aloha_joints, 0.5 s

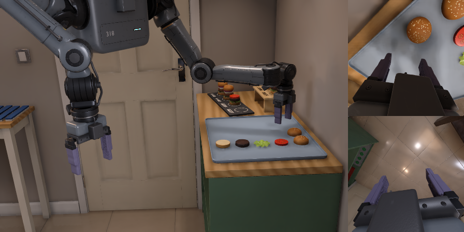R joints -46 123 10 122 -44 0 138, 353 -401 1045, 0 0 -100, 0 -100 0, 94. L joints 24 12 18 66 46 -94 -76, 492 504 916, 0 0 -100, -14 -99 0, 69. Torso joints 584. Base. Camera 1095 -907 1460, -62 71 -33, 76 64 -6
[0.414, 0.210, 0.322, 1.160, 0.810, -1.645, -1.322, 0.74, -0.805, 2.148, 0.170, 2.122, -0.768, 0.001, 2.414, 1.00, 0.584, 0.000, 0.000, 0.000]

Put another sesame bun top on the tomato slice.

[0.611, 0.174, 0.318, 0.889, 0.722, -1.499, -1.234, 0.74, -0.804, 2.148, 0.170, 2.122, -0.768, 0.002, 2.413, 1.00, 0.584, 0.000, 0.000, 0.000]
